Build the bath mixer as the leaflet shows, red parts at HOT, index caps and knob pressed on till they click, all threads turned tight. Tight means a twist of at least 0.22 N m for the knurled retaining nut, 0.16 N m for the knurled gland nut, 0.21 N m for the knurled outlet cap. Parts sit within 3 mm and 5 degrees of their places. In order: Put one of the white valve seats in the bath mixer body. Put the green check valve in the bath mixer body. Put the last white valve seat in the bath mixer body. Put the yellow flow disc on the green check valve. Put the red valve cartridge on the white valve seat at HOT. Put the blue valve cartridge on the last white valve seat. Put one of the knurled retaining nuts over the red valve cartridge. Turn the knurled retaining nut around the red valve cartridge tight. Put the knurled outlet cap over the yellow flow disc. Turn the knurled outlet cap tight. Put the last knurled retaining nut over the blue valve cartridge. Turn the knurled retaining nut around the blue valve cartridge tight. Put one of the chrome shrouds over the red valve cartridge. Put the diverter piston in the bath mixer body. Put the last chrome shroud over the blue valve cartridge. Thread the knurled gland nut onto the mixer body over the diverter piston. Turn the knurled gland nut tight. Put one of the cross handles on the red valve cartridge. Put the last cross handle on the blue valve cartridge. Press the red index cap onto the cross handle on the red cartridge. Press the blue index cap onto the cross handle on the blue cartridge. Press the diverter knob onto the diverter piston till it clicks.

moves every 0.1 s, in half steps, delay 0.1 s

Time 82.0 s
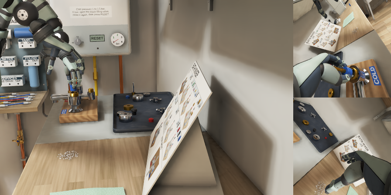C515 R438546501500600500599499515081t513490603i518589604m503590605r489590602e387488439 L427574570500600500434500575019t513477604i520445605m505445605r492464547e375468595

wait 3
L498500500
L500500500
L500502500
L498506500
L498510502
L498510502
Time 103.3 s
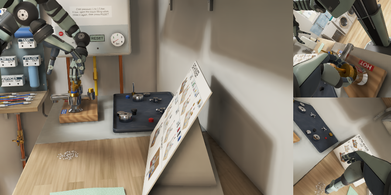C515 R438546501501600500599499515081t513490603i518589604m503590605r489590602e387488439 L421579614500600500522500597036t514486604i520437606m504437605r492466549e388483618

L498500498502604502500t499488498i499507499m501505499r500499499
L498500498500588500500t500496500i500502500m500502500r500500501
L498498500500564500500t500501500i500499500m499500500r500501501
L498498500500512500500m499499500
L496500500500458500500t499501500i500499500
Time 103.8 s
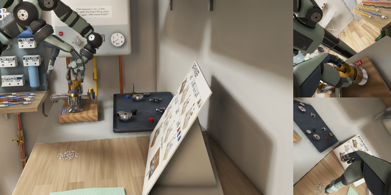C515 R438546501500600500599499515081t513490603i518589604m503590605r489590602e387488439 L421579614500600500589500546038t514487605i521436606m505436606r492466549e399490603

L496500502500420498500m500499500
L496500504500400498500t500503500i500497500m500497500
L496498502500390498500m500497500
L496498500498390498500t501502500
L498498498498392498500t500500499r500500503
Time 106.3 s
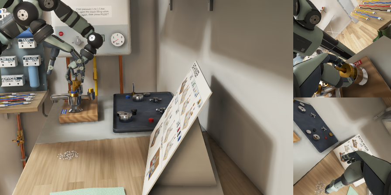C515 R438546501500600500599500515081t513490603i518589604m503590605r489590602e387488439 L421579614500600500588500548040t515487605i521435606m505435605r492466551e399490603

L496500504498400498500t500502500i500497500m500497500
L496498502498392498500t500503500i500498500
L496498500500390500500t500502500i500498500
L498498498500390500500r500500502
L498498498500390498500r500500503
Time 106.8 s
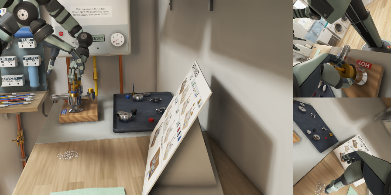C515 R438546501500600500599499515081t513490603i518589604m503590605r489590602e387488439 L421579615500600500516500599045t513490605i521432606m505433605r492466551e387482619

L498498500500392498500t499500500i499500500r500500503
L498498502500396498500t499498500i499502500m500502500r500500502
L498498500500410498500t499495500i500505500m500505500e472474474
L498498500500434498500r500500501
L500498500500464498500t500495500i500506500m500502500
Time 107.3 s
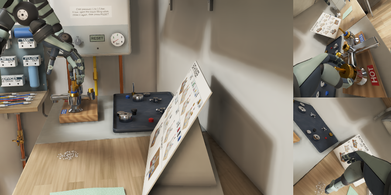C515 R438546501500600500599499515081t513490603i518589604m503590605r489590602e387488439 L421579614499600500427499569042t513488605i520434606m505434605r492466555e375473617

Lt501500500i500502500
Lt501493499i499504499m500503499r500500499
Lt502487498i499506499m500506499r500500497
L498500500500504500500t501488498m500505499
L498500500500526500500t501488498i499507499m500506499
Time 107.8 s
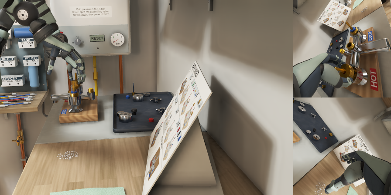C515 R438546501500600500599500515081t513490603i518589604m503590605r489590602e387488439 L421579614500600500417500556037t512486605i520437606m505436605r492466554e374472615

L498498500500552500500r500500498
L498500500500580500500r500500498
L498500500500600500500r500500498
L498500500502608502500t500487498i499508499r500500498
L498500498502610502500t500486497m500506498r500500498
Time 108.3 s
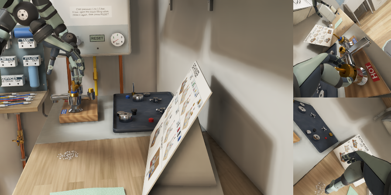C515 R438546501501600500599499515081t513490603i518589604m503590605r489590602e387488439 L421579614500600500461500592037t513486605i520437606m505437605r492466551e379477620

L498500498502610502500t500484497i499509498m500507498r500500498
L498500498500610502500i499510498r500499498
L498500498500608502500
L498500500502606500500t499488498i499507499m501505499
L498498498502590500500t500496500i499502500m500502500
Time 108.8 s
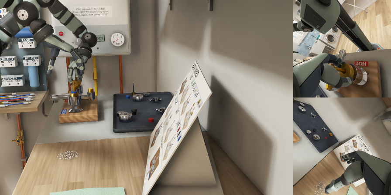C515 R438546501501600500599499515081t513490603i518589604m503590605r489590602e387488439 L421579614500600500560500580036t513486604i521437606m504437605r492465548e393487614

L498498498502562502500t500501500i500499500m499500500r500501501
L498500500500510500500m500499500
L498500500500460498500t499501500i500499500m500499500
L496500502500420498500m500499500
L496500504500398498500t500503500i500498500m500497500
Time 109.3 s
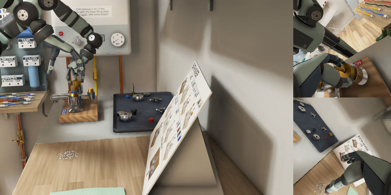C515 R438546501500600500599500515081t513490603i518589604m503590605r489590602e387488439 L421579614500600501582500557040t513488605i521435606m504436605r492466549e397489606

L496498502498392498500i500498500
L496498500498392498500
L498498498498390498500i500498500r500500502
L498498498500390498500t500499500r500500504
L498498500500392498500i499499500m501499500r500500505
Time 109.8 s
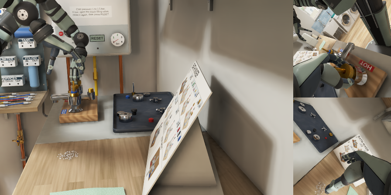C515 R438546501500600500599499515081t513490603i518589604m503590605r489590602e387488439 L421579614500600500496500600045t513490605i521433606m504433605r492466549e384480620

L498498500500394498500t499498500i499503500m501502500r500500505
L498498500498410498500t499495500i499505500m501505500e474474474
L498498502500438498500m500505500
L500498500500490500500t500495500i500506500m500502500
L500500500500540500500t500499500i500502500
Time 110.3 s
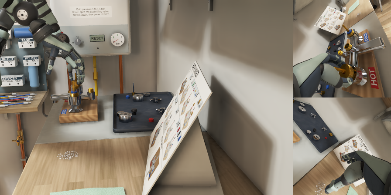C515 R438546501500600500599499515081t513490603i518589604m503590605r489590602e387488439 L421579614500600500421500562039t512487605i520435606m506435606r492466555e374472616

L500500502500578500500t501493499i500504499m500504499r500500499
L498500502502602500500t500486497i500506498m500506498r500500497
L498500500502610500500t500483497i499508498m500507498
L500500500500612502500t499484497
L500500498500612502500i499509499m500508498r500500498
